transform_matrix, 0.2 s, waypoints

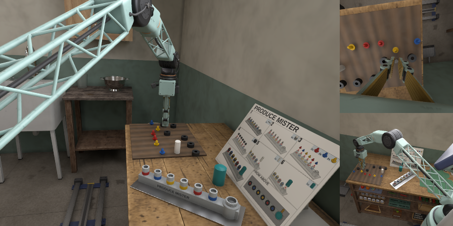R 962 422 924, 0 0 -100, 78 63 0, 15. Base. Camera 114 -346 1374, 71 62 -33, 67 -74 6
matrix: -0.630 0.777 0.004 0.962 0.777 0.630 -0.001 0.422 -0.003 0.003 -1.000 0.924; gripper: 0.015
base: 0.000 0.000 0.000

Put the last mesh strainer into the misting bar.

matrix: -0.602 0.798 0.004 0.925 0.798 0.602 -0.001 0.398 -0.003 0.003 -1.000 0.945; gripper: 0.012
